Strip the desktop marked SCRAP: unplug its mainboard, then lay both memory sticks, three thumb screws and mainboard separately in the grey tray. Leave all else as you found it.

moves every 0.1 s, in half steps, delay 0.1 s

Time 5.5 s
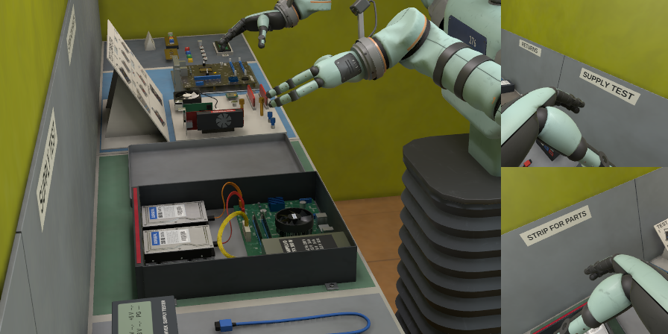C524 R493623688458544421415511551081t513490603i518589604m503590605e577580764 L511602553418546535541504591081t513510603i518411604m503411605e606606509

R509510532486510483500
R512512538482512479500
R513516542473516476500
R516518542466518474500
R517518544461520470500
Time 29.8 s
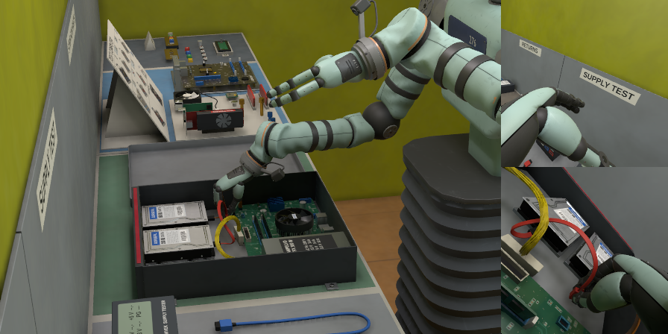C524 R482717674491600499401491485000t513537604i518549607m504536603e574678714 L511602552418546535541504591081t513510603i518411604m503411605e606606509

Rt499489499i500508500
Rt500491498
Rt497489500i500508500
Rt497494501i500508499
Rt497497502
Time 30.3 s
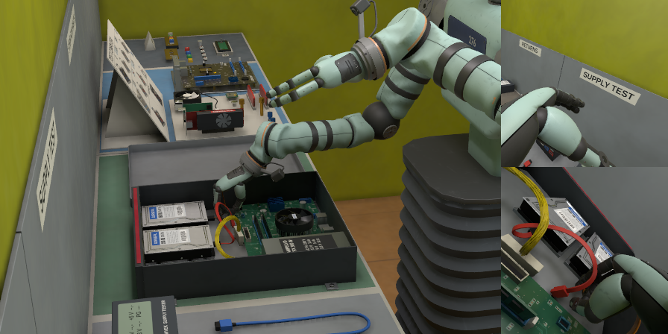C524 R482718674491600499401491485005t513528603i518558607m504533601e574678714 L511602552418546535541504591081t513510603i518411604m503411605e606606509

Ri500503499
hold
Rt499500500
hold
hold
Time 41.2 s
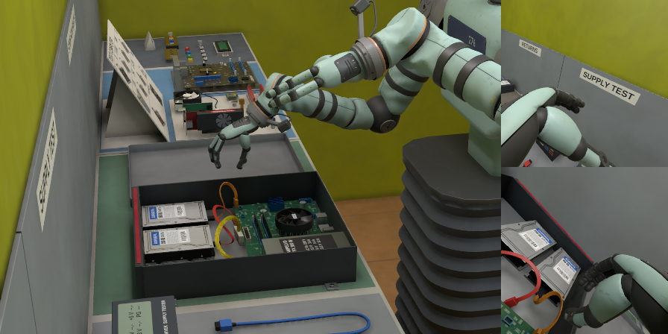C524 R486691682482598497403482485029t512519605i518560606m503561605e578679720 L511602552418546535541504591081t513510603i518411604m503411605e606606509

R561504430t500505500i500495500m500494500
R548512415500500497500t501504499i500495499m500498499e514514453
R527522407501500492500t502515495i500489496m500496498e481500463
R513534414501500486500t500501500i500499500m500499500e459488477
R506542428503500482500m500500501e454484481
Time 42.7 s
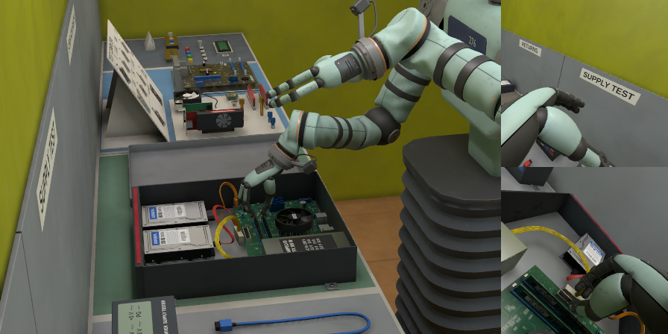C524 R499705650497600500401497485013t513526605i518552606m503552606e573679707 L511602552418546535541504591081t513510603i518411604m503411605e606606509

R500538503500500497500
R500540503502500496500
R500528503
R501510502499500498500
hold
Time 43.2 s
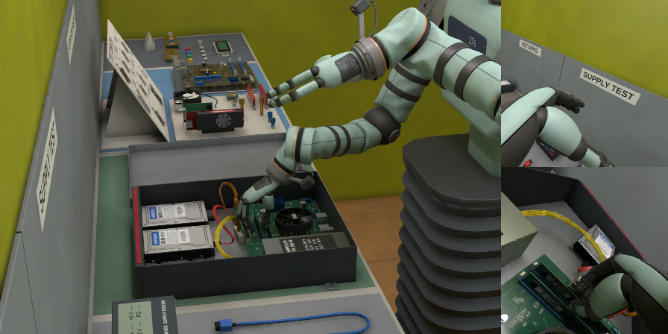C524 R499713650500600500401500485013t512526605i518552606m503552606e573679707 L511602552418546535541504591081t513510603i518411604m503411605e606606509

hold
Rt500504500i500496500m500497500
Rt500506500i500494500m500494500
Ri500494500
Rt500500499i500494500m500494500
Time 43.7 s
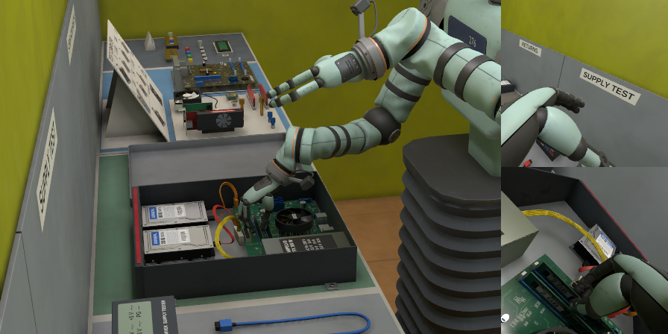C524 R499713650500600500401500485006t512529605i518548606m503548606e573679707 L511602552418545535541504591081t513510603i518411604m503411605e606606509

R500498503t500502499m500498499
Rt501512496i500493497m500497498
Rt503525490i499486492m501494496
Rt505536480i498479487m501490494
Rt506536478i498478486m501489493
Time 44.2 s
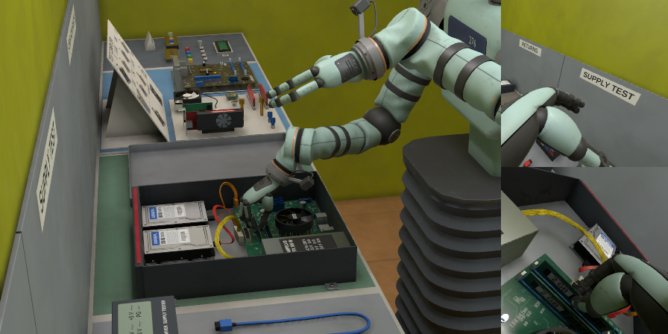C524 R499714650500600500401500485000t512533604i517543605m504544604e573679707 L511602552418546535541504591081t513510603i518411604m503411605e606606509

Ri499477486m500488493
hold
hold
hold
R503486503
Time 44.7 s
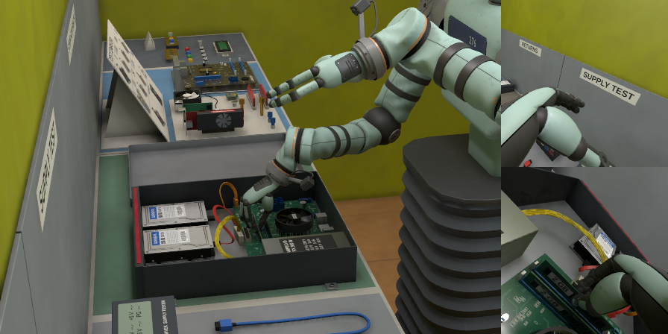C524 R499714650500600500401500485000t513534604i518543605m504544604e573679707 L511602552418545535541504591081t513510603i518411604m503411605e606606509

R504478502
R504472502
R506464500
R508460503500500503500
R505452506499500508500e497498505
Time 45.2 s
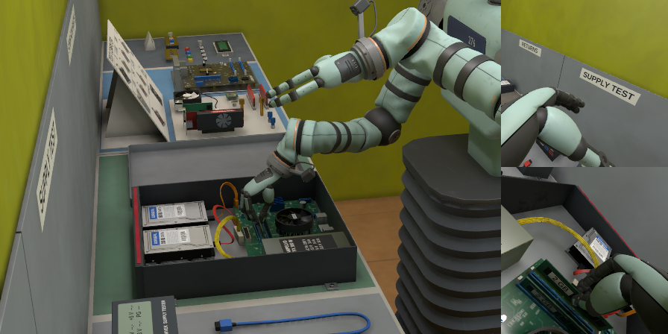C524 R500706650499600500401499485000t513534604i518543605m504544604e573679706 L511602552418545535541504591081t513510603i518411604m503411605e606606509

R502434517499500514500e500498516
R500422537497500518500e507500526
R501442571497500518500e520498559
R500472603497500518500e532494591
R499488618497500518500e543486606
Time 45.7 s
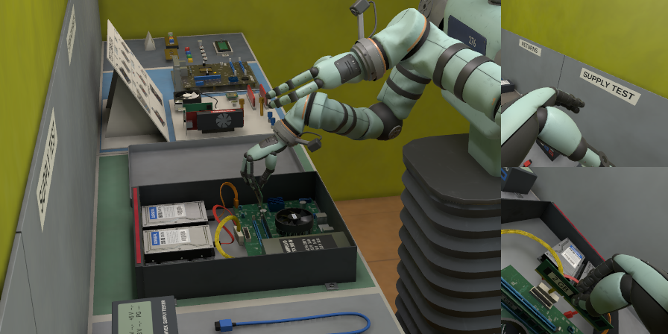C524 R499692661485599498402484485000t513534604i518543605m504544604e575679714 L511602552418545535541504591081t513510603i518411604m503411605e606606509

R499496620497500518500e548478607
R498498619497502518500e551468601
R496500617497502518500
R492502616499500520500
R491508614499500520500
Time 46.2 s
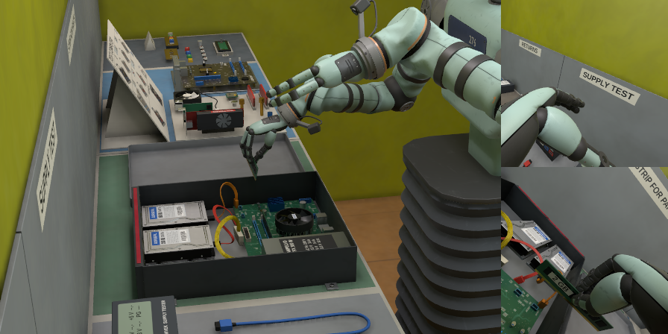C524 R497691694467594495407467486000t513534604i518543605m504544604e589672743 L511602553418545535541504591081t513510603i518411604m503411605e606606509

R491514614497500518500
R488520611497500521500
R489538594496500522500
R494554575497502521500
R498552547497502518500
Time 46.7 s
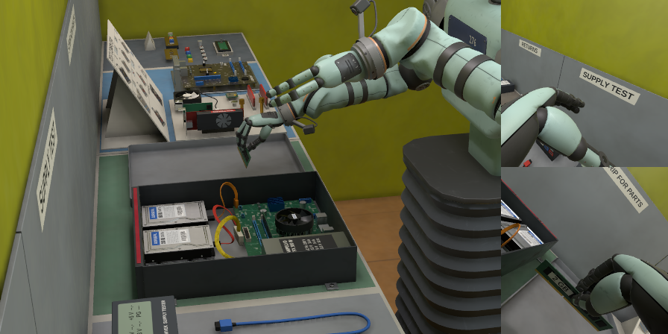C524 R492699723450586492415449487000t513534604i518543605m504544604e601663756 L511602553418546535541504591081t513510603i518411604m503411605e606606509

R500542521498500513500
R501524504
R502506499500500503500t505534479i498478487
hold
hold
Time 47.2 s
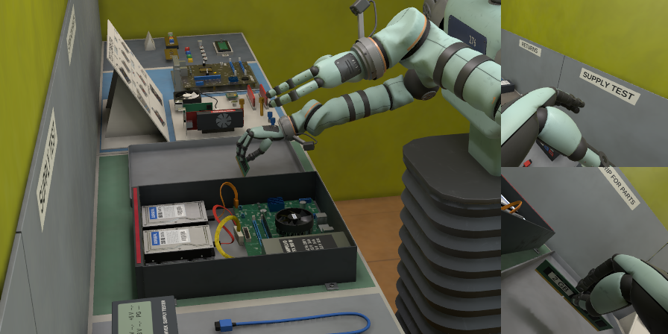C524 R492707728443582491419443487000t513534604i518543605m504544604e604668752 L511602553418546535541504591081t513510603i518411604m503411605e606606509

hold
hold
hold
R502494499
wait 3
R503510500
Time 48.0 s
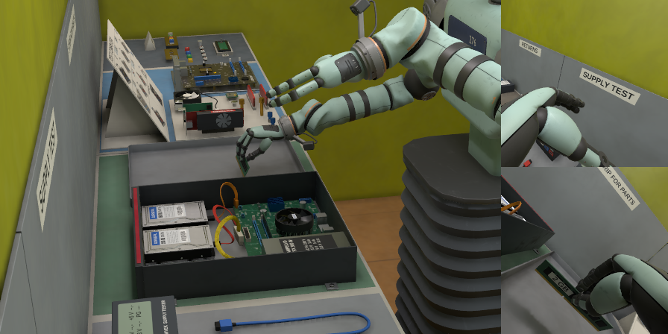C524 R492707727443582491419443488000t513534604i518543605m504544604e604668752 L511602553418546535541504591081t513510603i518411604m503411605e606606509

R503524500
R502528499
R500526500
R500524500
R503522500
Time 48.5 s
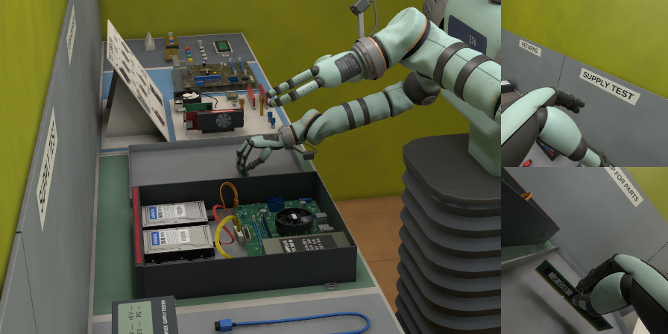C524 R492714727443582491419442488000t513534604i518543605m504544604e604670749 L511602553418546535541504591081t513510603i518411604m503411605e606606509

R504512499
Rm500487492
hold
hold
Rt502519492i499489495m499493497
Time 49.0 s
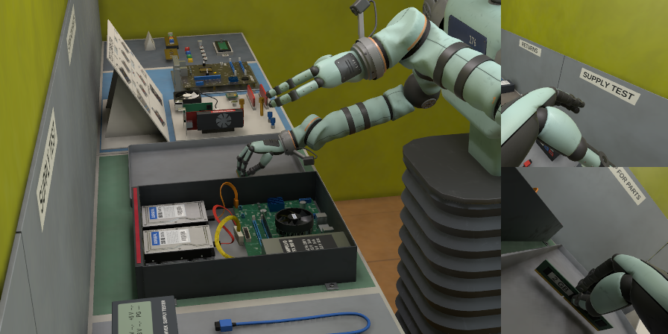C524 R492717727443582491419443488000t513534604i518543605m505544604e604672747 L511602553418546535541504591081t513510603i518411604m503411605e606606509

R504496502t499500500i500499500m499500500
Rt500499500i500501500m500501500
Rt500499500i500501500m500502500
Rt500499499i500502499m500502499
Rt500498500i500503500m500503500
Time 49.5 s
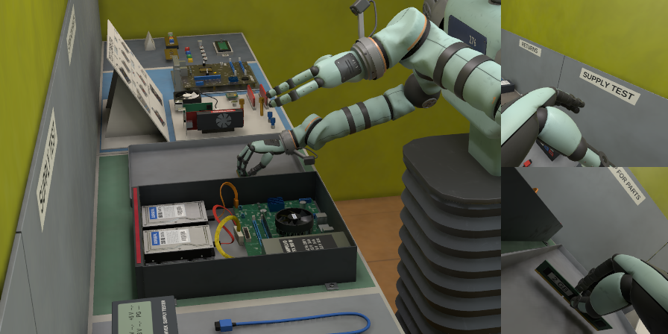C524 R492717727443582491419443488002t512531604i518546605m504546605e604671747 L511602553418546535541504591081t513510603i518411604m503411605e606606509

Rt500495500i500506500m500505500
hold
hold
Ri500502500
R503496500m499501500
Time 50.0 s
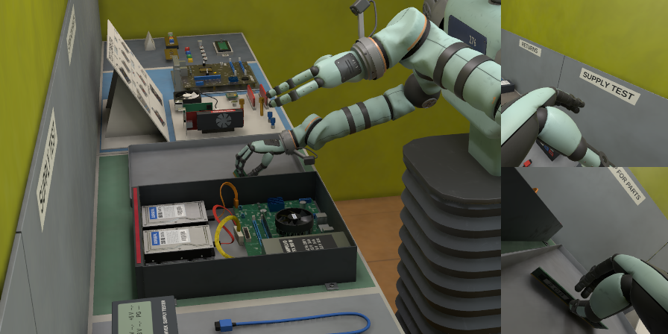C524 R492717727443582491419443488013t512526604i518552605m504551605e604671747 L511602553418546535541504591081t513510603i518411604m503411605e606606509

R518494503
R534486505502500499500
R530456503501500492500
R517426495501500483500
R509412476503500479500
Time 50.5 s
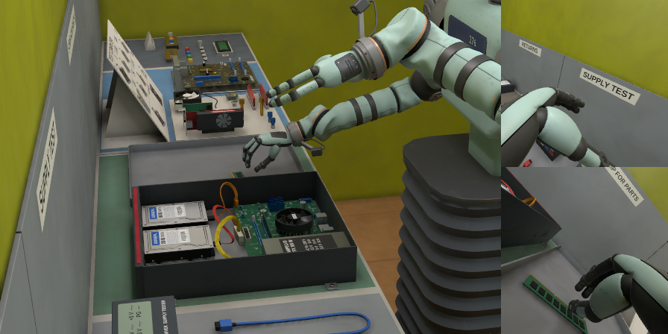C524 R498710728447585492416447487013t512526604i518552605m503552605e608668751 L511602553418545535541504591081t513510603i518411604m503411605e606606509

R506410455503500476500
R506434425503500476500e455478518
R507464398504500480500e450516482
R505478387502500485500
R506484386502500485500
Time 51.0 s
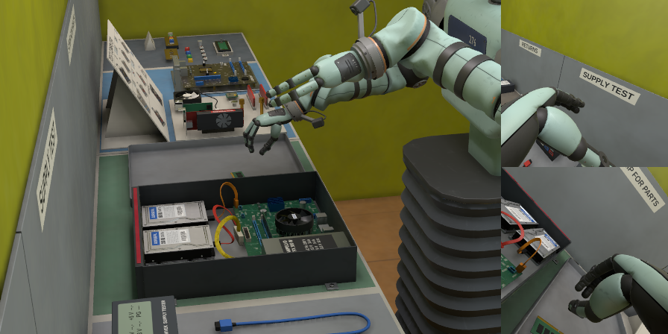C524 R500694709465594495407465486013t512526604i518552605m503552605e599661757 L511602553418546535541504591081t513510603i518411604m503411605e606606509

R508490384502498485500
R508496384502498487500
R508502387501500489500
R508504387501500489500
R508506387501500489500e458528404
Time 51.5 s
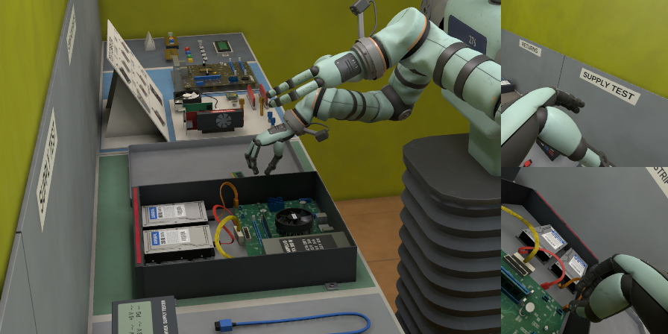C524 R502693676478597497404477486013t512526604i518552605m503552605e585675736 L511602552418546535541504591081t513510603i518411604m503411605e606606509

R509508389501500489500e461520404
R508518397501500486500e469514407
R508532408501500483500e476506418
R507536435501498483500e474496449
R505532464501498486500e472490480
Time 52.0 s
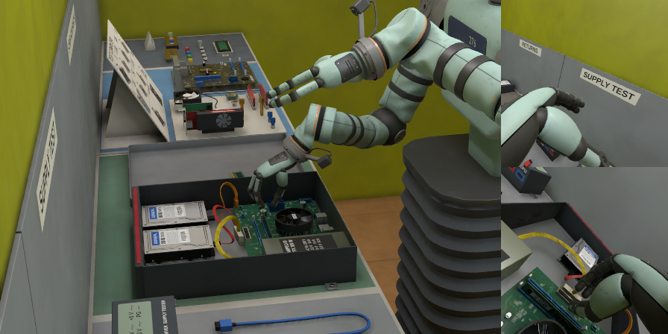C524 R505701646493600499401493485013t512526604i518552605m503552605e575680707 L511602552418545535541504591081t513510603i518411604m503411605e606606509

R502518485501500492500e480492496
R502504499
hold
hold
hold
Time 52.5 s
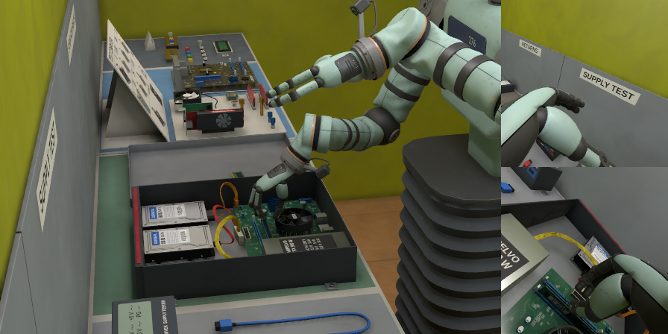C524 R505704644497600500401497485013t512526604i518552605m503552605e572679707 L511602552418546535541504591081t513510603i518411604m503411605e606606509

hold
hold
R500498506
hold
hold
hold
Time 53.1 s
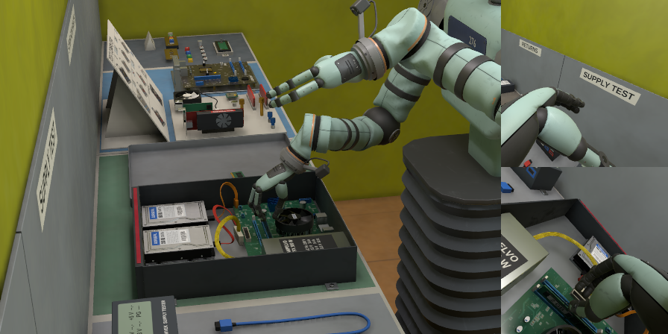C524 R505704644497600500401497485013t512526604i518552605m503552605e572679707 L511602552418546535541504591081t513510603i518411604m503411605e606606509

R503518500502500499500
R503538500500500497500
R501540502499500496500
R503534503499500496500
R503520503
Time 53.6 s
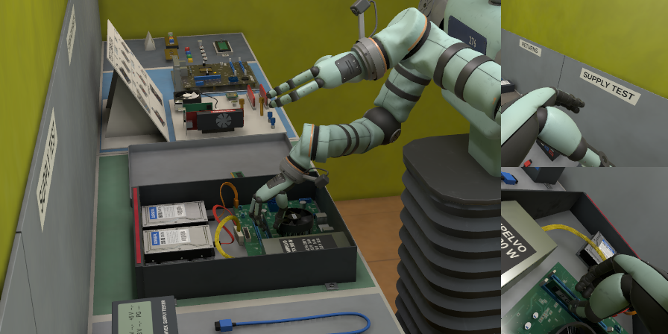C524 R505711644499600500401499485013t512526604i518552605m503552605e573679707 L511602552418545535541504591081t513510603i518411604m503411605e606606509

hold
R501496502500500500500
hold
Rt500502500i500498500m500498500
Rt500504500i500496500m500496500
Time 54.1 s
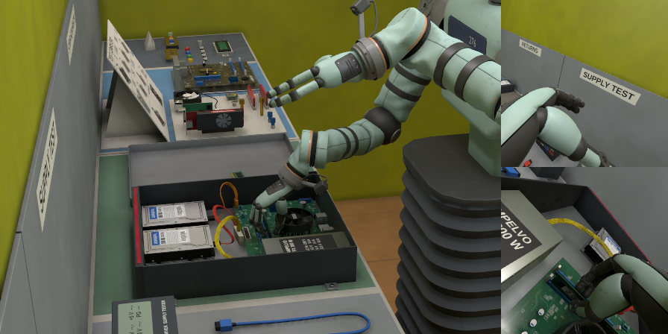C524 R505713644500600500401500485013t512526604i518552605m503552605e573679707 L511602552418545535541504591081t513510603i518411604m503411605e606606509

Rt500504500i500496500
Rt500504500i500496500m500496500
Rt500504500i500495500m500496500
Rt500504500m500496500
Rt500504500i500495500m500496500
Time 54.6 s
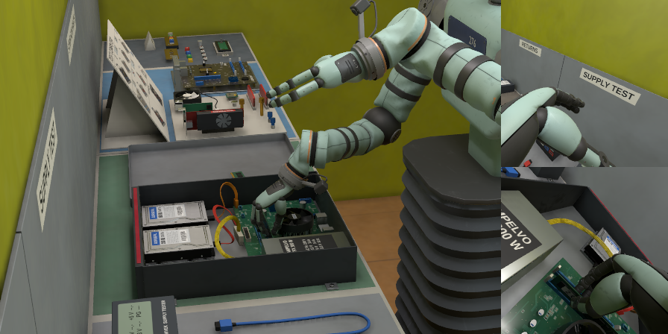C524 R505713644500600500401500485002t513531604i518546605m503546605e573679707 L511602552418545535541504591081t513510603i518411604m503411605e606606509

R501498502t500501500i500498500m501500500
Rt502515494i499490496m501496498
Rt504528485i498482490m501491495
Rt506536477i498476485m500488493
Rt505534478
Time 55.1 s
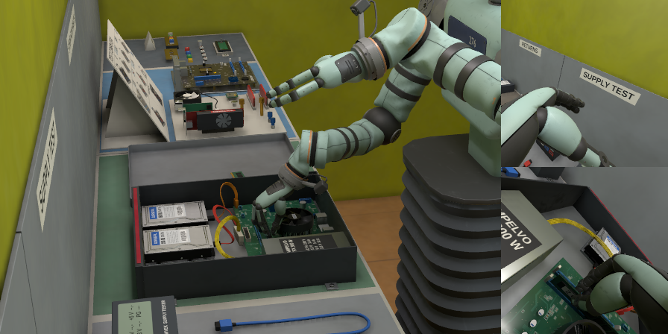C524 R505713644500600500401500485000t513534604i518544605m504545605e573679707 L511602552418546535541504591081t513510603i518411604m503411605e606606509

Rt505534478i497475485m501487492
Rm503487493
hold
hold
R501488502
R504478502
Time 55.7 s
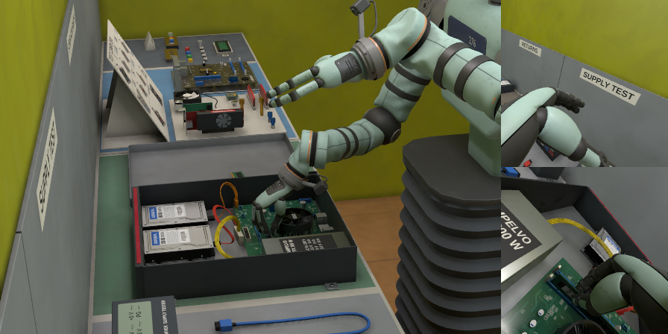C524 R505713644500600500401500485000t513535604i518544605m504545605e573679707 L511602552418546535541504591081t513510603i518411604m503411605e606606509

R504470502
R503462500
R504452502500500506500e494496500
R502438509499500511500e495496507
R498426534499500517500
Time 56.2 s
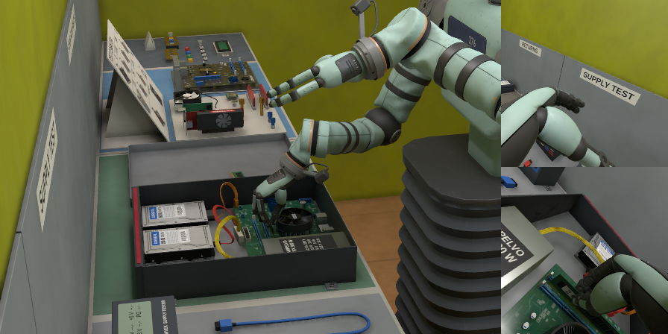C524 R506704644497600499401497485000t513535604i518544605m504545605e573679707 L511602552418545535541504591081t513510603i518411604m503411605e606606509

R494428563497500521500
R489454594497500521500
R486482618497500518500e527482610
R486494627498500515500e532470618
R486496627498500515500e539462612
